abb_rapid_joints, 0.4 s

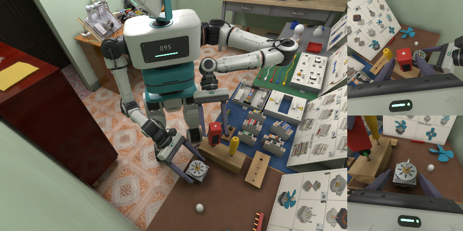R joints 19 0 -23 99 -152 68 -23, 551 41 43, 51 60 -62, 76 -65 0, 98. L joints 87 46 -92 139 -145 89 91, 479 132 185, 76 -6 -64, -8 -100 0, 72. Torso joints 370. Base. Camera 863 -25 759, -66 1 -75, 13 99 -10
T_ROB_R: MoveAbsJ [19.2,0.0,-23.5,99.1,-151.7,68.3,-22.8], vmax, fine, tool0;
T_ROB_R: g_MoveTo 98.0;
T_ROB_L: MoveAbsJ [86.9,45.6,-92.0,139.1,-144.6,88.5,90.5], vmax, fine, tool0;
T_ROB_L: g_MoveTo 72.0;
Set_torso [370.3];
Set_base [0.0,0.0,0.0];

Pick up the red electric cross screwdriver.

T_ROB_R: MoveAbsJ [19.2,0.0,-23.5,99.1,-151.6,68.3,-22.9], vmax, fine, tool0;
T_ROB_L: MoveAbsJ [86.8,43.8,-92.1,138.6,-144.7,91.2,92.0], vmax, fine, tool0;
Set_base [-0.1,0.0,0.0];
